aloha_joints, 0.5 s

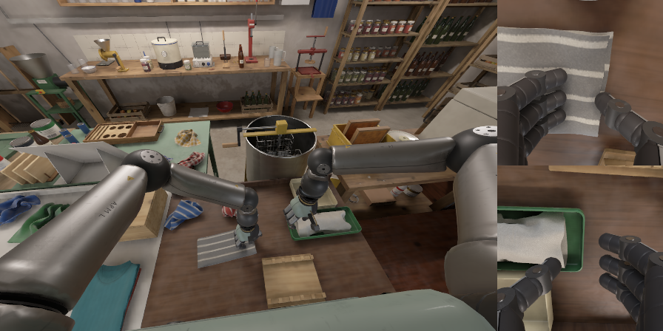R joints 92 50 -114 121 -70 -10 63, 409 -239 150, -1 -1 -100, -11 99 -1, 38, tips 0 -28 145, 23 27 147, 0 27 147, -23 27 147. L joints 81 -2 -125 89 -55 -9 -83, 399 -36 18, 0 -1 -100, 10 -99 1, 28, tips 0 24 145, 23 -21 146, 0 -21 146, -23 -21 146. Torso joints 850. Base. Camera 135 -11 777, 68 -7 -73, -11 -99 0
[1.408, -0.034, -2.178, 1.562, -0.960, -0.158, -1.442, 0.22, 0.000, 0.024, 0.145, 0.023, -0.021, 0.146, 0.000, -0.021, 0.146, -0.023, -0.021, 0.146, 1.611, 0.864, -1.996, 2.118, -1.230, -0.174, 1.105, 0.30, 0.000, -0.028, 0.145, 0.023, 0.027, 0.147, 0.000, 0.027, 0.147, -0.023, 0.027, 0.147, 0.850, 0.000, 0.000, 0.000]

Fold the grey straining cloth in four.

[1.404, -0.023, -2.184, 1.570, -0.950, -0.166, -1.447, 0.08, 0.000, 0.012, 0.141, 0.023, -0.016, 0.145, 0.000, -0.015, 0.145, -0.023, -0.015, 0.145, 1.612, 0.865, -1.996, 2.118, -1.229, -0.173, 1.104, 0.30, 0.000, -0.028, 0.145, 0.023, 0.027, 0.147, 0.000, 0.026, 0.147, -0.023, 0.026, 0.147, 0.850, 0.000, 0.000, 0.000]
